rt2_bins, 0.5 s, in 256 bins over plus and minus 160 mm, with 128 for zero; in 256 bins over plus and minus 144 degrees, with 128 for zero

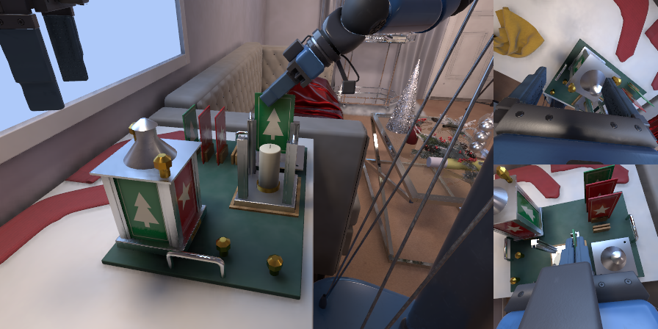R 361 -170 999, 69 -18 -71, -26 -97 0, 6. L 630 73 1097, 3 -2 -100, 18 -98 3, 94. Base. Camera 439 402 1179, -5 -86 -51, -100 6 0

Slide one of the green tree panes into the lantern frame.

0 128 128 84 128 128 128 255 128 128 128 128 128 128 0 128 128 128
